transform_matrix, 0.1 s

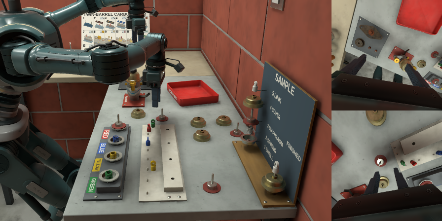R 459 -197 79, 0 1 -100, -42 -91 -1, 39. L 466 120 205, 0 0 -100, 0 -100 0, 110. Base. Camera 186 -1189 504, 27 87 -41, 96 -29 0
right matrix: 0.905 -0.424 -0.001 0.459 -0.424 -0.905 0.008 -0.197 -0.005 -0.007 -1.000 0.079; gripper: 0.039
left matrix: 1.000 0.001 0.000 0.466 0.001 -1.000 0.001 0.120 0.000 -0.001 -1.000 0.205; gripper: 0.110
base: 0.000 0.000 0.000

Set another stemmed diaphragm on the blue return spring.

right matrix: 0.906 -0.424 0.007 0.480 -0.424 -0.905 0.009 -0.187 0.003 -0.012 -1.000 0.067
left matrix: 1.000 0.001 0.000 0.465 0.001 -1.000 0.000 0.120 0.000 0.000 -1.000 0.205
